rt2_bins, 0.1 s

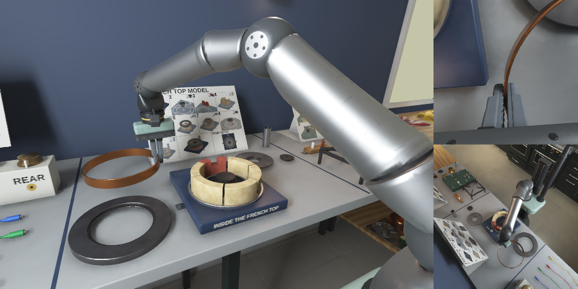R 634 267 945, 0 -4 -100, 2 100 -4, 4. Base. Camera -40 387 1236, 85 -40 -34, -43 -90 1

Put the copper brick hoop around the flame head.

0 126 122 132 128 128 142 255 128 128 128
